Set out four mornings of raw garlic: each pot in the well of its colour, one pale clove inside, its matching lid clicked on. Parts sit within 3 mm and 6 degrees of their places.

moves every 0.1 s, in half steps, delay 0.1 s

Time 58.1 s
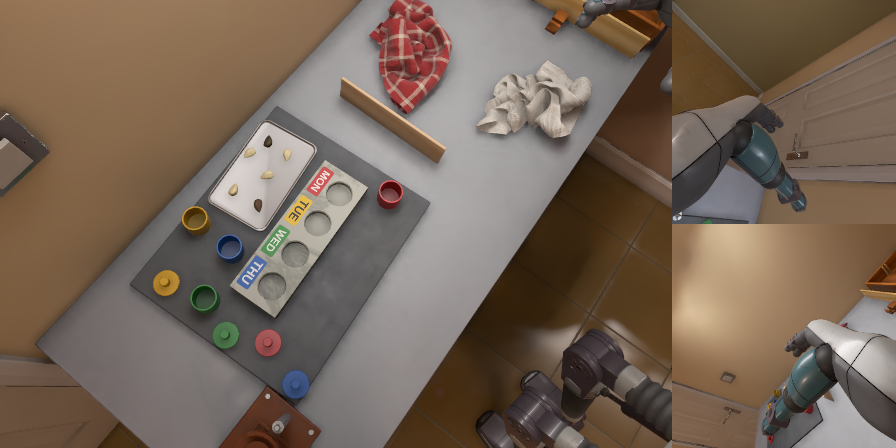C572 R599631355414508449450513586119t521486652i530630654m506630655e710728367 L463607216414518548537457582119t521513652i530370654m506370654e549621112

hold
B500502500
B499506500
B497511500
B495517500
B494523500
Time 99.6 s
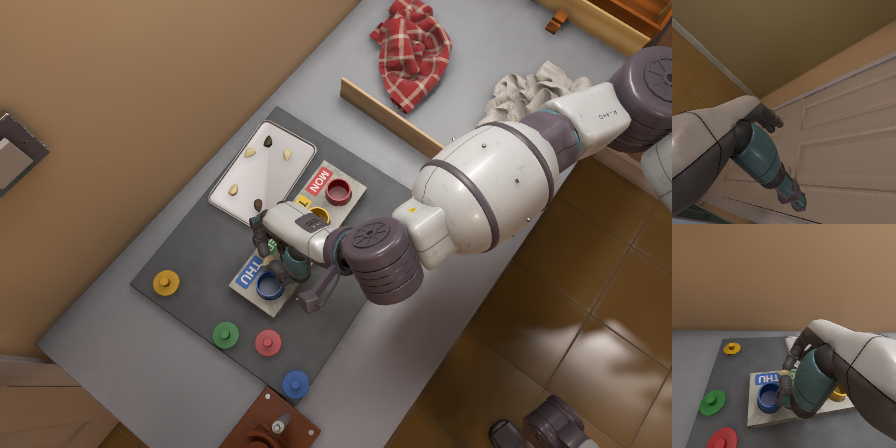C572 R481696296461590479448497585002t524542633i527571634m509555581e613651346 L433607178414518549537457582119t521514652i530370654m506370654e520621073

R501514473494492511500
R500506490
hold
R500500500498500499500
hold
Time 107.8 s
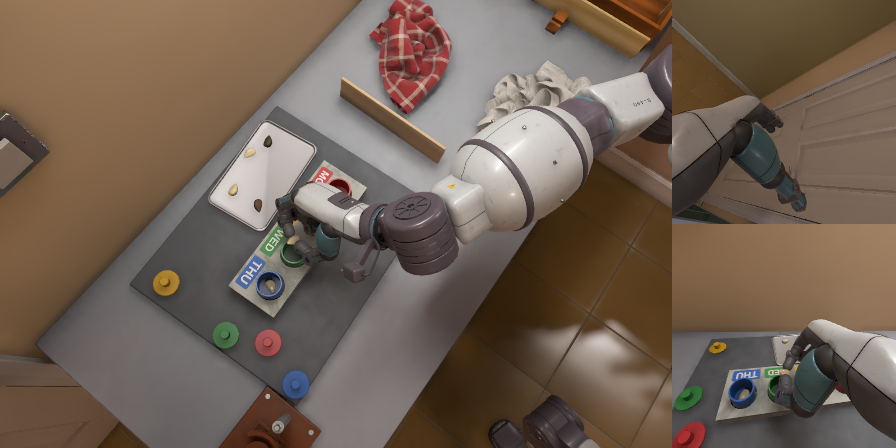C572 R490698306456587479448495585001t524543633i527572635m509555581e628655352 L433607178414518548537457582119t521514652i530370654m506370654e519621073

hold
hold
R502510497498498499500i500498499
R504516495t500501500i500499500
R504514498498500499500t500499500i500501500
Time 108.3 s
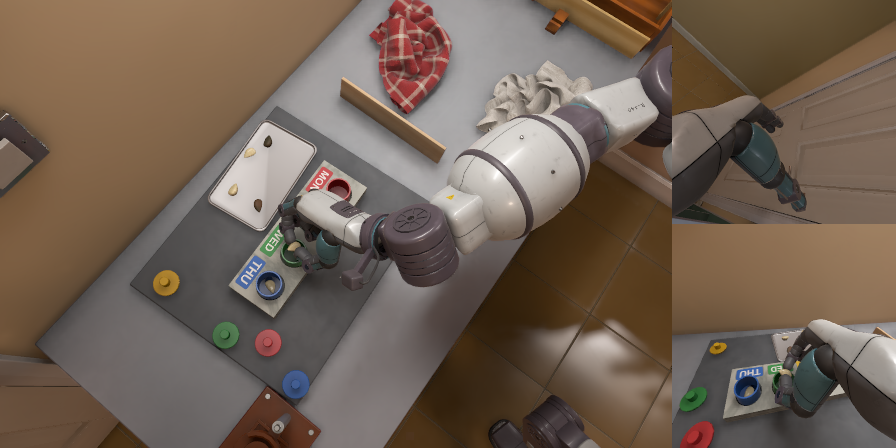C572 R490699305455587478451497587001t524543633i527572635m509555581e627656352 L433607178414518548537457582119t521514652i530370654m506370654e519621073

hold
Rt500499500i500501500
Rt500499500i500501500
Rt500497500i499504500m500500501
Rt500495500i499506500m500499506
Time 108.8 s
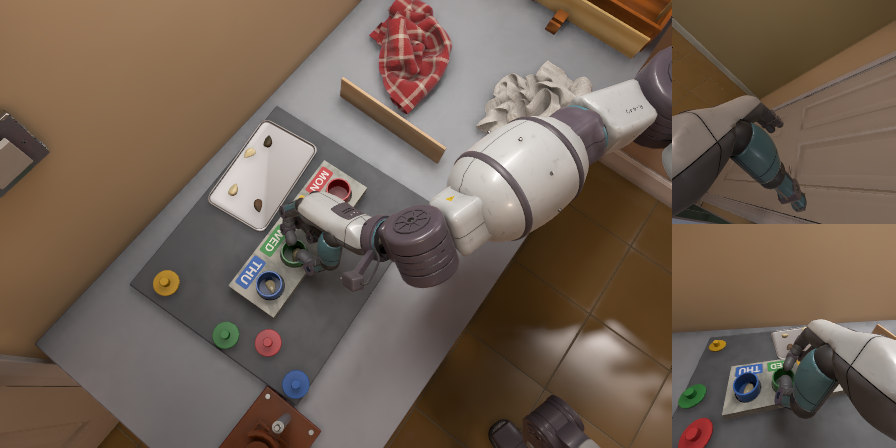C572 R491700305455587478451497587003t524541633i527574635m509555581e628657352 L433607178414518548537457582119t521514652i530370654m506370654e519621073

Rm500499509
Rm500500508
Rm500500505
R499498502501498498500t500499500i500502500m500500503
R491486508505488497500m500500502
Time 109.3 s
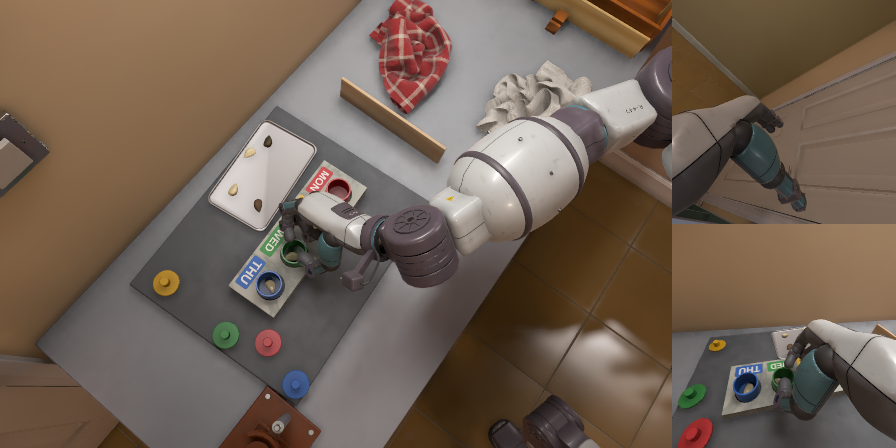C572 R491700305455587478451497587010t524537633i526580635m509554591e628657352 L433607178414518548537457582119t521514652i530370654m506370654e519621073

R484476518508476496500
R475480529509470495500e509468505
R470492538511468493500e502472501
R465500541511468493500e496478499
R464504543511466496500e494486498
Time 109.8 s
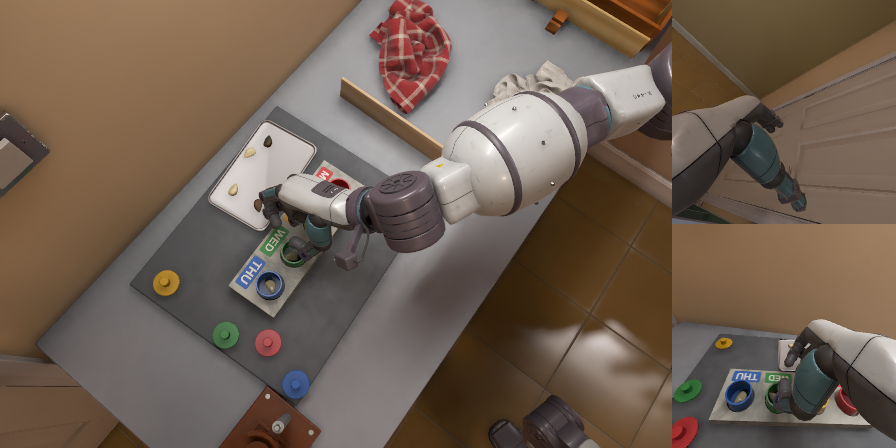C572 R485697311466591476433494574012t524536633i526581635m509554592e628651352 L433607178414518548537457582119t521514652i530370654m506370654e519621073

R465510541511466496500e488488496
R467510542512468494500
R465510541511468493500
R465510541509468495500
R465510541511468496500
